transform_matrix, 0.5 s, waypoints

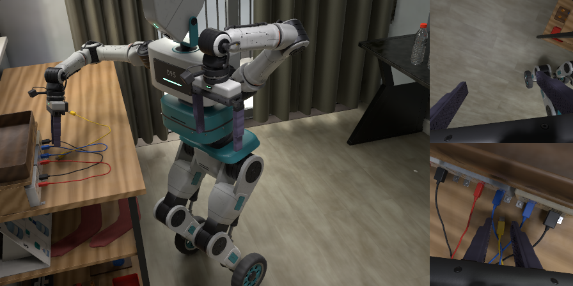R 476 -344 72, 30 15 -94, -25 -94 -23, 34. L 368 451 361, 0 0 -100, 0 -100 0, 128. Base. Camera 1106 1209 991, -59 -62 -52, -71 71 -4
right matrix: 0.922 -0.251 0.295 0.476 -0.305 -0.940 0.153 -0.344 0.239 -0.231 -0.943 0.072; gripper: 0.034
left matrix: 1.000 0.000 0.001 0.368 0.000 -1.000 0.001 0.451 0.001 -0.001 -1.000 0.361; gripper: 0.128
base: 0.000 0.000 0.000

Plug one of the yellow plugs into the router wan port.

right matrix: 0.933 -0.248 0.262 0.482 -0.278 -0.957 0.087 -0.344 0.229 -0.154 -0.961 0.045; gripper: 0.022
